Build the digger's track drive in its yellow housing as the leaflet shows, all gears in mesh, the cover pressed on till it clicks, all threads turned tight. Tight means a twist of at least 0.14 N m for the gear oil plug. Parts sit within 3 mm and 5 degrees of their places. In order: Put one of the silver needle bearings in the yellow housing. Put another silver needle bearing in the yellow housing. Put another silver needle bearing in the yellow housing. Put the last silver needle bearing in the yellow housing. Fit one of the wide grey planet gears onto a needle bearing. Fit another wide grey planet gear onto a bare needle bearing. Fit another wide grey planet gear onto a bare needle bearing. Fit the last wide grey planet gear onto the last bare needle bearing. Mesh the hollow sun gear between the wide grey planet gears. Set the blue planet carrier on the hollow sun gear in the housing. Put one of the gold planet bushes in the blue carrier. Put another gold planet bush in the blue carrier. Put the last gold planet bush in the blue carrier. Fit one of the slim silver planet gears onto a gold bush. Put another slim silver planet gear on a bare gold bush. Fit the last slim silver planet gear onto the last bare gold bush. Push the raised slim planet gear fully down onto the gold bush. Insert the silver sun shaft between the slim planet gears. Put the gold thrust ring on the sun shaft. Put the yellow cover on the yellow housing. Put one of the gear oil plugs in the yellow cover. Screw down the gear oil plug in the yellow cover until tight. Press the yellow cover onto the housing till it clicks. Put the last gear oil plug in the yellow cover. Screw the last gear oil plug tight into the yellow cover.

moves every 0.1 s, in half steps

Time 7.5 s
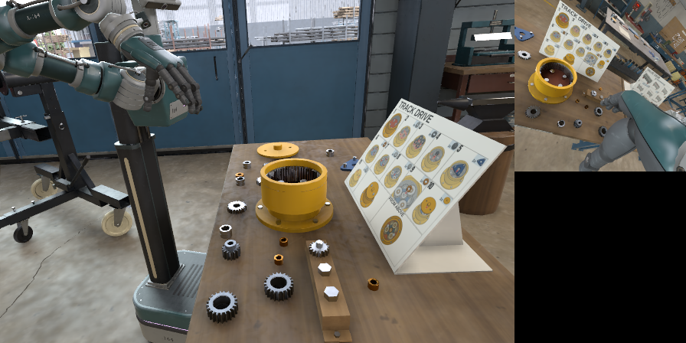C524 R454534406500600500596500473096t515488623i521606624m504606625r487607622l472604602e349497426

R501500502
hold
Ri501500500r500489501l500498501
Ri502500500m501500500r500458494l502476507
Rm502500500r502436467l506446496
Rm502500500r503448447l507438468
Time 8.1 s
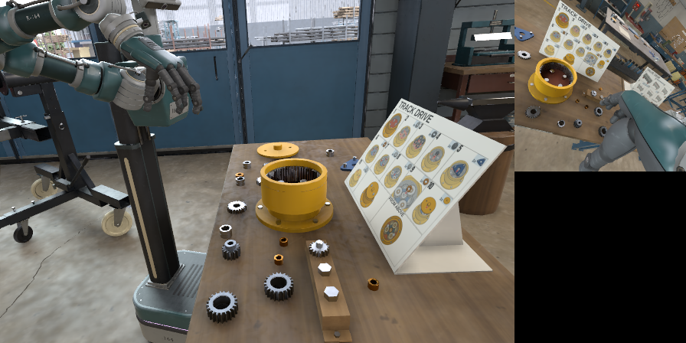C524 R454534406500600500596500473096t515488623i523605624m505606625r488564615l474578609e349497426

Ri501500500r502475456l504461454
Rl502488462
hold
Rr500501495l501501494
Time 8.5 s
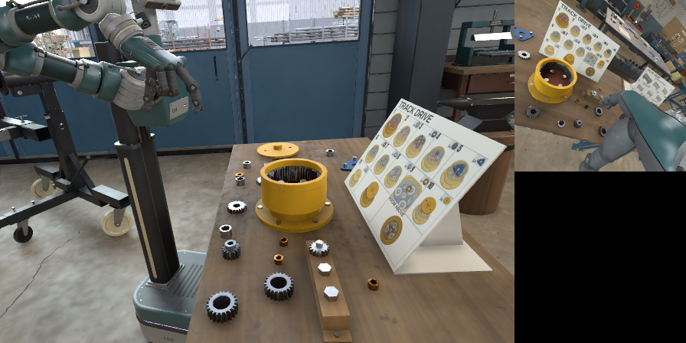C524 R454534406500600500596500473096t515488623i524605624m506606625r490539571l479539562e349497426

Rl500500498e500518489
Re501542473
Re505560463
R501500502e509564461
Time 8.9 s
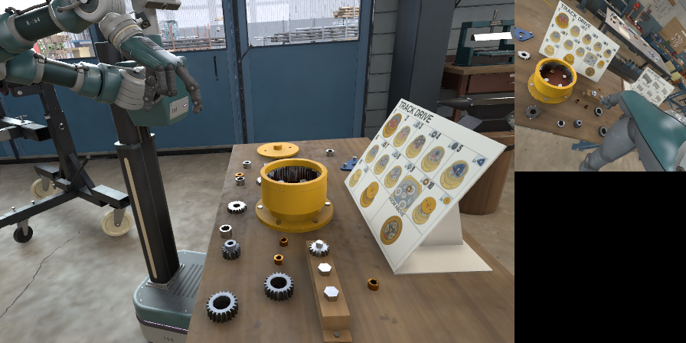C524 R454534406501600500596499473096t515488623i524605624m506606625r490540567l478539560e350504421

R499500503e514564463
Re516560467
Re519556470
R501500502e518554472
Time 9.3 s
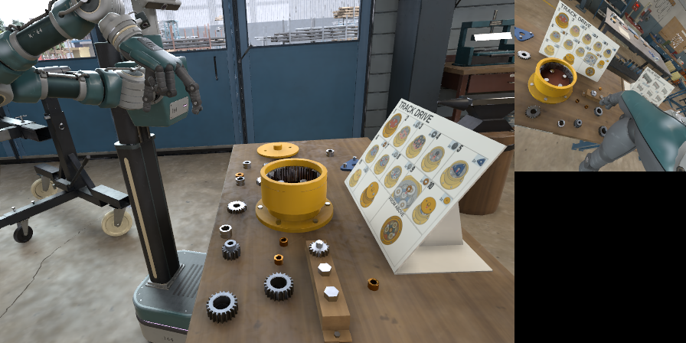C524 R453534406501600500596499473096t515488623i524605624m506606625r490540566l478539560e353516414

Re522548475
Re519546479
Re522538481
Re523534483
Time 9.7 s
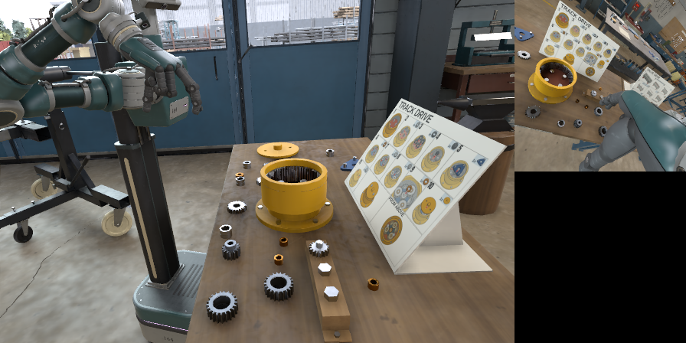C524 R454534406501600500596499473096t515488623i524605624m506606625r490540566l478539560e358526409

Re520534485
R499500503e517530488
Re515526489
hold
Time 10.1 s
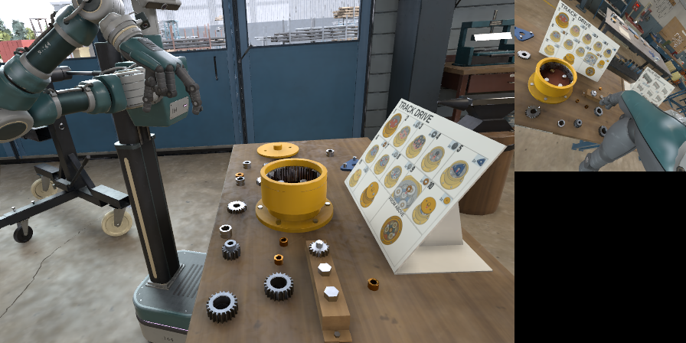C524 R454534406501600500596499473096t515488623i524605624m506606625r490540566l478539560e362532407

R502502504t500502501i500495501m500498500
R512518508t500507501i500489501m500492500
R527536517t500511501i500486501m500488500
R550550528t500512501i500488500m500488500
